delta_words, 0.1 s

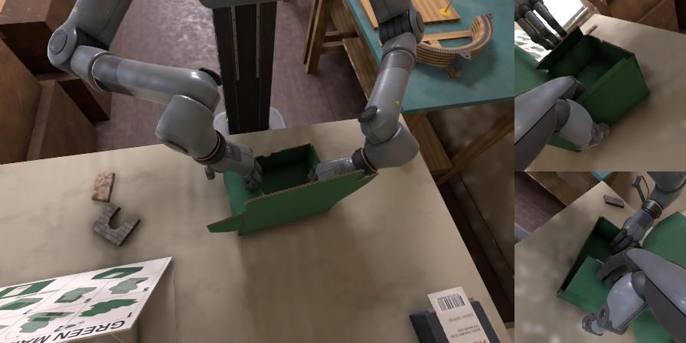R -59 588 300, -23 97 -3, 96 24 15, 61, tips 17 8 123, 27 84 124, 6 86 124, -16 86 121. L 172 699 325, -7 100 -1, 98 7 18, 3, tips 17 -38 122, 25 -59 123, 6 -58 124, -13 -56 120. Base. Camera 1520, 1 89 46, 100 -1 0

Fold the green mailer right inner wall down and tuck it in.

R right 12 down 25 tipaway 1 tipright 8 open 2t500500500i500501500m500501500r500500500 L down 1 tipaway 0 close 3t506472486i499514494m500508496r500504499 B500500500
